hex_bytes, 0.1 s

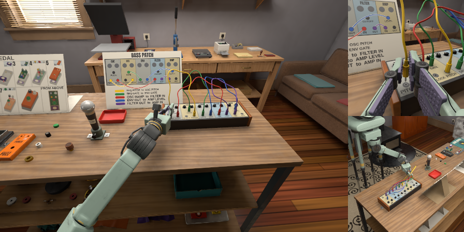R -22 381 577, 32 8 94, 95 0 -32, 10. Base. Head -4 36. Camera 1336, 0 59 81, 100 0 0

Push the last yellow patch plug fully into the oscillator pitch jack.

7EB8077FE800800800FFF800800800800800
